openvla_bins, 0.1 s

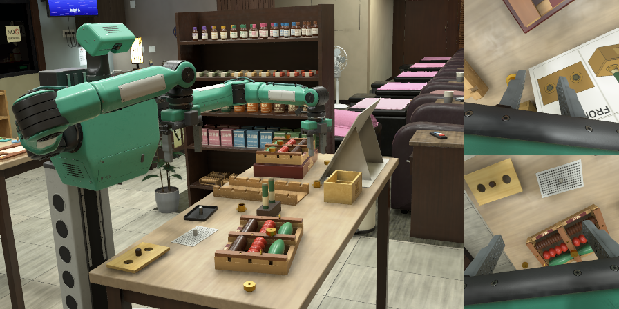R -129 -6 1446, 5 97 24, 58 -22 78, 110. L 319 -11 2034, 5 97 23, 88 -15 45, 44. Base. Camera 608, -5 -97 -24

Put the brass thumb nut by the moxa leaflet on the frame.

128 128 128 128 128 128 255 134 123 144 127 114 124 102 128 128 128
